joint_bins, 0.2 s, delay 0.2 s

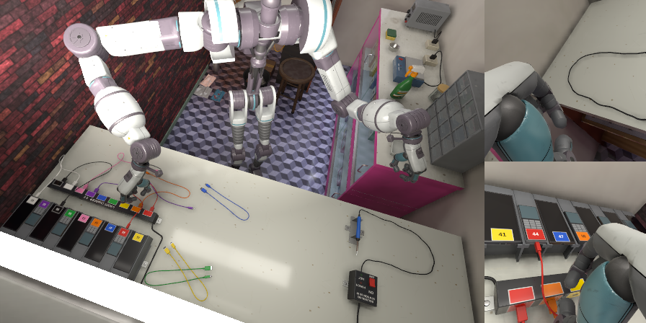R joints 75 93 -96 117 37 -69 112, 467 -637 112, 9 3 -100, 38 -92 0, 6, tips 24 39 133, 26 77 136, 8 54 93. L joints 24 31 10 113 20 -97 18, 621 482 202, 0 1 -100, -94 -34 -1, 2, tips 24 -42 133, 27 -75 135, 9 -54 93. Torso joints 568. Base. Camera 930 -333 1102, -48 15 -86, 22 98 5

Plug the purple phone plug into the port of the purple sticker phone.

121 119 127 131 115 145 113 12 128 128 128 128 128 128 128 128 128 128 128 128 128 128 128 128 5 128 128 128 128 128 128 128 128 128 128 128 128 128
